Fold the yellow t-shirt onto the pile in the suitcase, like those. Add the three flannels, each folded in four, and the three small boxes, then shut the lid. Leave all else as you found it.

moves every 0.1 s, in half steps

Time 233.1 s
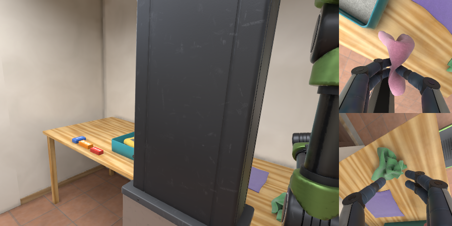C513 R643609429510598514420516443038t500472646i512527647m488527647e579573338 L553605475504600505599496487004t500508640i512487645m488487645e490573404

L468440565506454494500
L463452568504454495500
L457466569502456496500
L454478571501456495500
L451486575501454495500
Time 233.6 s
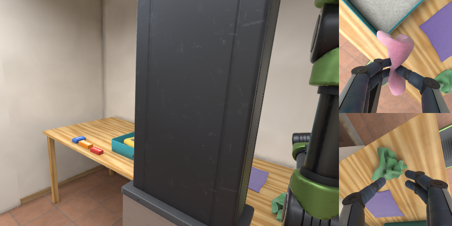C513 R643609429510598514420516443038t500472646i512527647m488527647e579573338 L546597489506600508598493517004t500508640i512487645m488487645e493573407

L449490576501454495500
L449492576501454495500
L448492574501456495500
L448494574501454495500
L448496574501454495500
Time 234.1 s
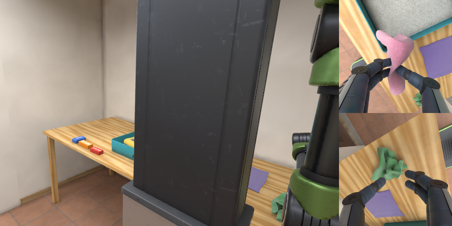C513 R643609429510598514420516443038t500472646i512527647m488527647e579573338 L536596504507599510588489547004t500508640i512487645m488487645e494573412

L449500571501454495500
L450506569500456496500
L449518564498456497500
L451530559496456498500
L453542551495456499500
